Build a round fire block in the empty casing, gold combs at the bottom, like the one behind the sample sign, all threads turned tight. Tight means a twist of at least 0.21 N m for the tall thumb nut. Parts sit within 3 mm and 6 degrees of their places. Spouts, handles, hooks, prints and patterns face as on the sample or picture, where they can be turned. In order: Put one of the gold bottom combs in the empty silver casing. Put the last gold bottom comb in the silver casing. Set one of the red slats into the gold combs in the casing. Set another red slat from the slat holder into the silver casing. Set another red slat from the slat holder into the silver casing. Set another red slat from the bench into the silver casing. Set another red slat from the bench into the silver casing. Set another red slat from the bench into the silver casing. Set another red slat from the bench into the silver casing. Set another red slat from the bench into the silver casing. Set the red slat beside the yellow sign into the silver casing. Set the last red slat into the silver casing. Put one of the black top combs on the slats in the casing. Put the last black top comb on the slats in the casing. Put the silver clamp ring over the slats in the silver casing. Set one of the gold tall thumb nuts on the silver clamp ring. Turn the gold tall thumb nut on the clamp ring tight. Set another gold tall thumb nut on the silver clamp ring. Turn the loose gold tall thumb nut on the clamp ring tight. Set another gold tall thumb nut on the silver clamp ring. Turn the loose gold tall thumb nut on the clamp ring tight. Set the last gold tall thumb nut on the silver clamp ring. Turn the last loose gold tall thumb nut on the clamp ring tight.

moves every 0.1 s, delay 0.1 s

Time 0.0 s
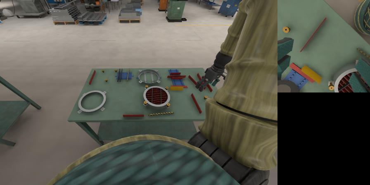C550 R616633376500600501409501458112e569473332

hold
R500499500 B502500496
B506500485
B511500470
R501501499 B516499456
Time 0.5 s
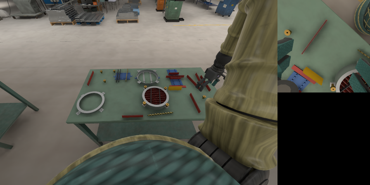C550 R616633376500600501409501458112e568473332

B520499445
R501500499 B523499437
R500499499 B526498431
R500499499 B527498427
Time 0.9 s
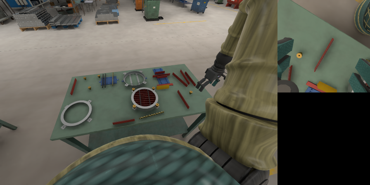C550 R617633375500600501409501458112e570473332

B526498431
B525498435
B522499443
B518499453
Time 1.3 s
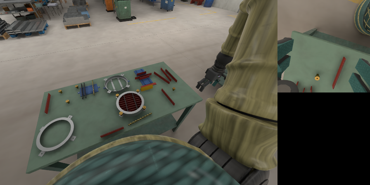C550 R617633375500600501409500458112e570473331

R498499500 B513499465
B507500480
R498499500
hold
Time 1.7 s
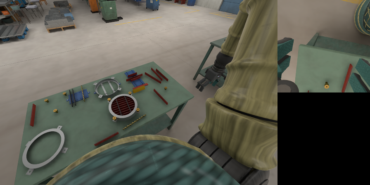C550 R616633376500600501409500458112e570473331

hold
R499499500
hold
hold
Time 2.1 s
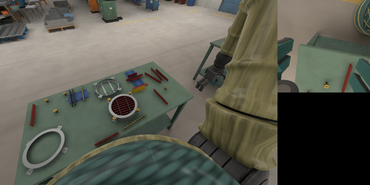C550 R616633376500600500409500458112e569473332

hold
R490502498500496500500
R478506496500491500460
R466511495500485500460
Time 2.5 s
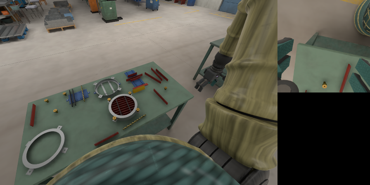C550 R612634375500600500413500452111e569473331

R457514494500481500460
R451515492500479500460
R450515492500478500470
R449516492500478501500
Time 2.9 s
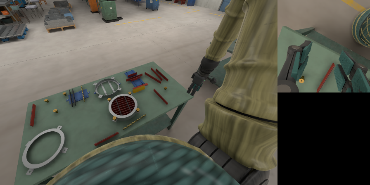C550 R594640372501600500428501430052e567473332

R449516493500478501500
R451516493500478501500e485505510
R450516492500478501500
R450515492500478501500
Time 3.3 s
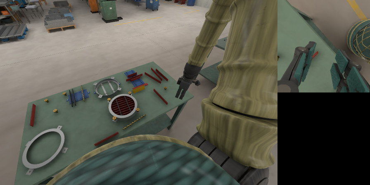C550 R572648369500600500456500410042e560475335

R450516492500478501500
R450516493501478501500
R450516493500478501500
R450516493500478501500
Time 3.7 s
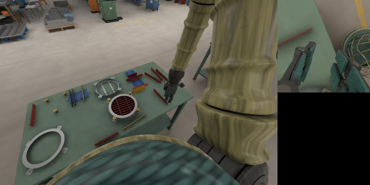C550 R547656365500600500493500400042e546480343

R450516493500478501500
R450516491500478501500
R451516489500478501500
R454516484500479500500
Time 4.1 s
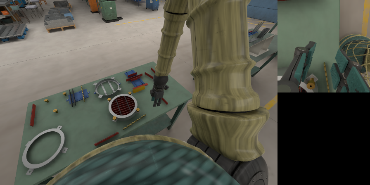C550 R526663361500600500526500404042e529486347

R456515477500479500500
R461514472501481501500
R468513472501483501500
R479513479500488500500
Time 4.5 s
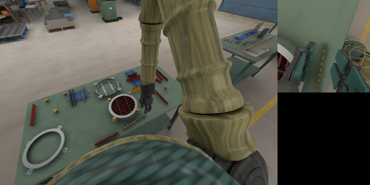C550 R509670349500600501554501416042e509492346

R488513488500494500500
R495508496500498501500
hold
hold
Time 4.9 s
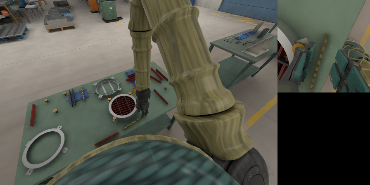C550 R506673346500600501558501419042e504495346

hold
R494504496499500500480
R488510492
R481515488e477516502
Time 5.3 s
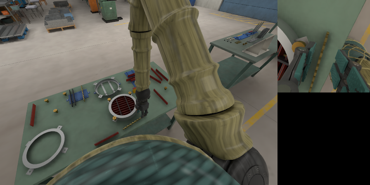C550 R503675344500600500558500419042e501497347

R476518484e471519501
R475519483e470521500
R478519484e473521500
R486518490e483519503
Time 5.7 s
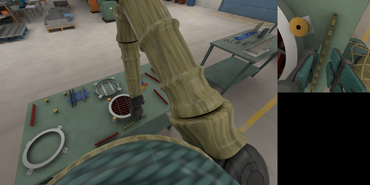C550 R494683338500600500558500419022e491504347

R495517496e492518508
R499514499e497515509
R500510500500500500500e499511507
R500506499e500506504
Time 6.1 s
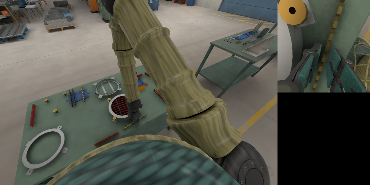C550 R491690336500600500558500419022e485512349

R500501500e500502501
hold
hold
hold
R500500500500500500478
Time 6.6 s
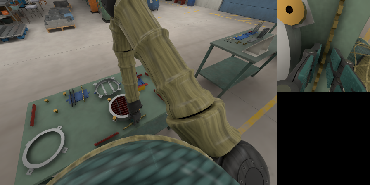C550 R492690337500600500558500419022e485514350

hold
hold
hold
hold
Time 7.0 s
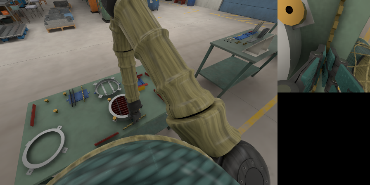C550 R492690337500600500558500419006e485514350

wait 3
R499492499
R499483499
R500472499
R499464501500499500500
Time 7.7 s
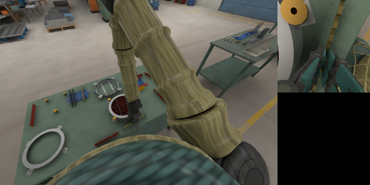C550 R492686336500600500558500419006e487506346

R493462511500495500500
R486466522499491500500
R478479533499486500500
R473493541500482500500
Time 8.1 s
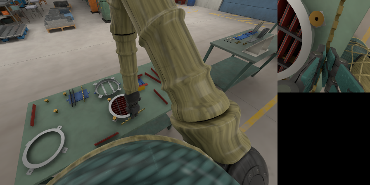C550 R487670343500600500566500425006e492493337

R470500545500481500500
R470501546501481500500
R471500544501481501500e499510509
R471499543501481501500e502512512
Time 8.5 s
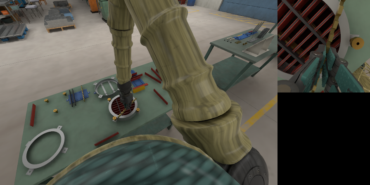C550 R474670362501600500585499448006e492496340

R470499544501481500500
R470500545501481500500
R470500545500481501500
R471500544500481501500
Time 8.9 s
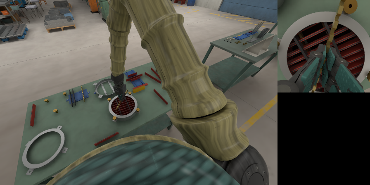C550 R460670382501600500597499475006e495503349

R471500544501481501500e505522519
R470500544501481501500e503524518
R469499544501481500500
R470499544501480500500
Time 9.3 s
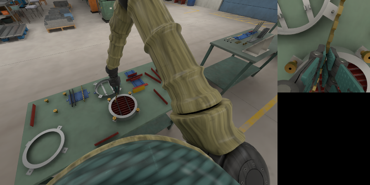C550 R449670399500600500600500500006e496511355

R471500545501480501500
R471500544500481501500
R471500543500482501500
R471502541501482501500
